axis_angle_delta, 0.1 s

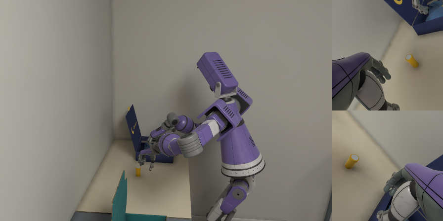R 474 29 154, 8 -13 -99, 84 54 0, 41, tips 15 20 124, 23 75 125, 6 75 125, -10 41 66. L 387 311 164, 11 10 -99, -95 29 -8, 54, tips 15 -12 124, 23 -81 125, 6 -81 125, -10 -41 66. Base. Camera -333 1593 1008, 41 -85 -32, -90 -44 4

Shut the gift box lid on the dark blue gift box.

right position: 0.4 2.4 -0.3; rotation: -0.55 -0.55 0.63 0.8; gripper: 4.4; thumb: 0.0 -0.2 0.0; index: 0.1 0.1 0.0; middle: 0.0 0.2 0.0; ring: 0.0 0.0 0.1
left position: -1.2 1.3 0.1; rotation: -0.69 -0.10 -0.72 3.6; gripper: 5.4; thumb: 0.0 -0.1 0.0; index: 0.0 0.1 0.0; middle: 0.0 0.0 0.0; ring: 0.0 0.0 -0.1
base: 0.0 0.0 0.0
